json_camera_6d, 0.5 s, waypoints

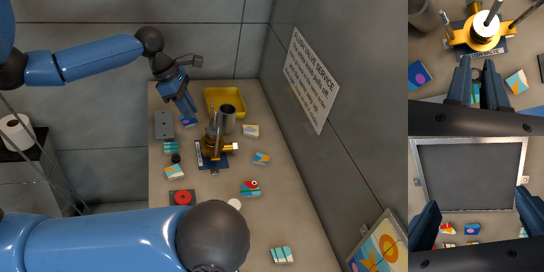R -4 265 482, -6 72 69, -29 -68 68, 94. L -38 -67 905, 43 73 54, -23 66 -71, 16. Base. Camera 722, 6 -72 -69
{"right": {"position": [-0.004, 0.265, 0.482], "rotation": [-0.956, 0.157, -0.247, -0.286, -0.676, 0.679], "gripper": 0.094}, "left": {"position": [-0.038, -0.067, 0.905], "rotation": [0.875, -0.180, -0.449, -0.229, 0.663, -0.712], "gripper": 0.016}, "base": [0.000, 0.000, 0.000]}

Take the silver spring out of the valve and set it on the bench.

{"right": {"position": [-0.003, 0.265, 0.482], "rotation": [-0.956, 0.157, -0.247, -0.286, -0.676, 0.679], "gripper": 0.094}, "left": {"position": [-0.047, -0.025, 1.005], "rotation": [0.806, -0.061, -0.589, -0.443, 0.598, -0.668], "gripper": 0.007}, "base": [0.000, 0.000, 0.000]}
